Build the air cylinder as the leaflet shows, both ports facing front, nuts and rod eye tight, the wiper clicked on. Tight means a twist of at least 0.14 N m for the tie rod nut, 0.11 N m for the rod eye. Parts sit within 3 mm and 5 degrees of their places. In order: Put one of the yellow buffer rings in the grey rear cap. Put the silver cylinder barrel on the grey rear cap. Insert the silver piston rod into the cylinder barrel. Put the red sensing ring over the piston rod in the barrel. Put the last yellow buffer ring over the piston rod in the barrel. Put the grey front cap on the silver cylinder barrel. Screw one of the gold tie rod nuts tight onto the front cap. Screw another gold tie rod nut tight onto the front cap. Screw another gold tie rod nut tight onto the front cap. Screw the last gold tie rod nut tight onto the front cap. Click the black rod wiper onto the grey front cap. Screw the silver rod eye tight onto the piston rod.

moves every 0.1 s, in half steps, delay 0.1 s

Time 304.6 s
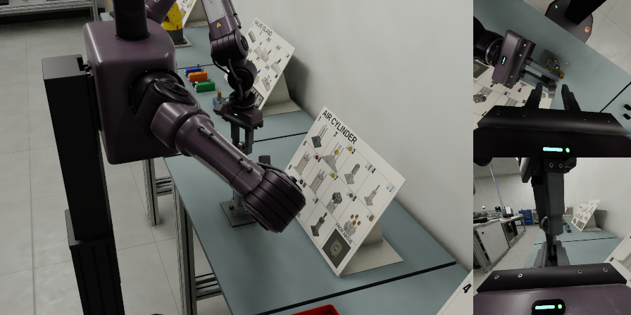C531 R504695571468500595595500532015e516641447 L505686569500600500431500572039e474564616

hold
L499500502500478500500
L499500502500436500500e510510512
L496498501499406498500
L496498501499398498500
L496500501500398500500
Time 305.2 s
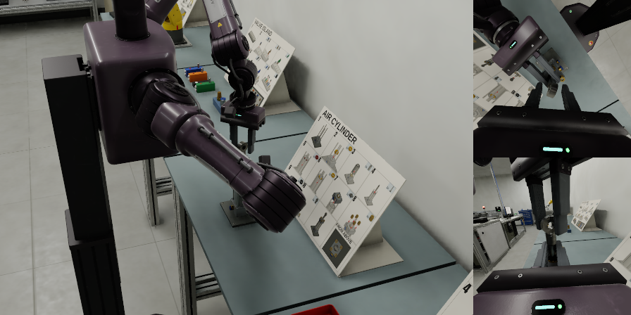C531 R504695571468500595595500532015e517641447 L505686569500600500411500546039e476565619

L498500501500398500500e514520519
L496498501500398500500
L496498501500400500500
L496500501500400500500
L497500503500398500500e513520515
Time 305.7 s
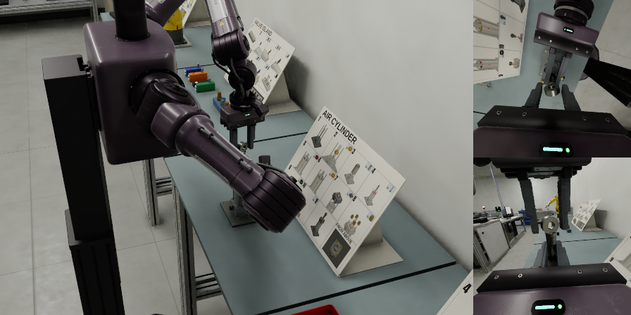C531 R504695571468500595595500532015e516641447 L505686569500600500417500444039e480572625

L498498501499398498500
L498498501500398500500
L496500501500398500500
L496500501500398500500e509520510
L496500501500398500500
